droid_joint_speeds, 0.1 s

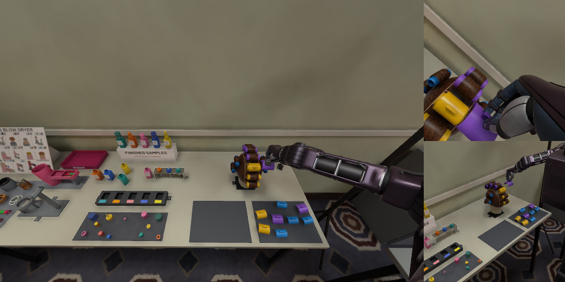R joints 78 60 -99 102 36 -46 69, 563 -253 1076, 15 0 -99, 99 -1 15, 0, tips 12 32 105, 19 45 105, 3 44 105, -8 36 47, -18 35 43. Torso joints 851. Base. Head 0 42. Camera 135 -4 1579, 74 0 -67, -1 -100 0

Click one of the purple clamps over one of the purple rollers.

[0.22, -0.57, -0.03, -0.54, 0.24, -0.10, -0.14, 1.00, 0.000, 0.000, 0.000, 0.000, 0.000, 0.000, 0.000, 0.000, 0.000, 0.000, 0.000, 0.000, 0.000, 0.000, 0.000, -0.023, 0.000, 0.000, 0.00, 0.00, 0.00]
